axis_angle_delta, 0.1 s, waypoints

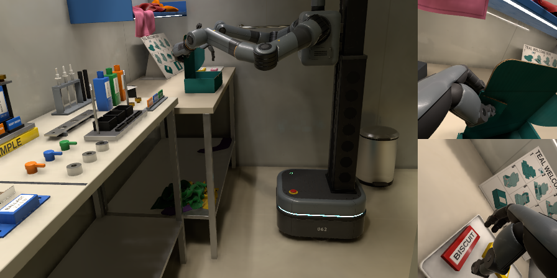R 684 -431 901, 2 -19 -98, 97 24 -2, 71, tips 16 3 123, 28 91 124, 6 91 125, -16 90 121. L 700 82 986, -1 -82 -57, -100 3 -2, 1, tips 16 -34 122, 24 -51 124, 6 -52 124, -13 -53 120. Base. Camera 263 1885 1187, 17 -93 -33, -98 -16 -5

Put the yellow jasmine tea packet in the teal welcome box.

right position: 3.2 -5.5 -0.1; rotation: -0.37 -0.28 -0.88 4.5; gripper: 7.2; thumb: 0.0 0.0 0.0; index: 0.0 0.0 0.0; middle: 0.0 0.1 0.0; ring: 0.0 0.0 0.0
left position: 0.0 0.0 -0.1; rotation: 0.08 -1.00 0.04 0.7; gripper: 0.0; thumb: 0.2 -2.4 -0.9; index: -0.1 1.7 -0.8; middle: 0.0 1.3 -0.8; ring: 0.0 0.2 -0.1
base: 0.0 0.0 0.0
